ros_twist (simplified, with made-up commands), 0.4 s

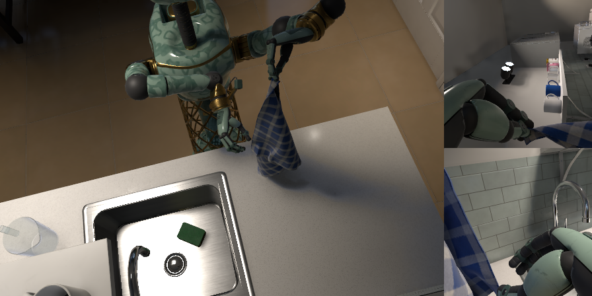R 419 87 1204, 60 58 -54, 74 -67 10, 24, tips 13 21 104, 17 57 105, 3 58 105. L 419 171 1500, 76 -45 -47, 12 81 -58, 0, tips 11 -38 105, 19 -41 105, 3 -39 105. Camera 874 36 2182, -42 -1 -91, 21 97 -11

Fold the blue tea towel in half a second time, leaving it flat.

right_twist: {linear: {x: 0.008, y: 0.010, z: -0.010}, angular: {x: 0.00, y: 0.00, z: 0.00}}
right_gripper: {position: 0.024}
right_thumb: {thumb_x: 0.000, thumb_y: 0.000, thumb_z: 0.000}
right_index: {index_x: 0.000, index_y: 0.000, index_z: 0.000}
right_middle: {middle_x: 0.000, middle_y: 0.000, middle_z: 0.000}
left_twist: {linear: {x: 0.000, y: -0.001, z: 0.000}, angular: {x: 0.00, y: 0.00, z: 0.00}}
left_gripper: {position: 0.000}
left_thumb: {thumb_x: 0.000, thumb_y: 0.000, thumb_z: 0.000}
left_index: {index_x: 0.000, index_y: 0.000, index_z: 0.000}
left_middle: {middle_x: 0.000, middle_y: 0.000, middle_z: 0.000}
